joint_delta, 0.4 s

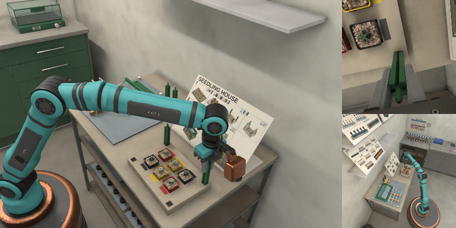R joints 56 26 69 0 84 44, 544 -713 121, 0 -1 -100, 98 -18 0, 20. Base. Camera -60 -1062 865, 60 54 -60, 69 -72 4

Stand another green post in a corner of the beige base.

R500502509499490500480 B500500500
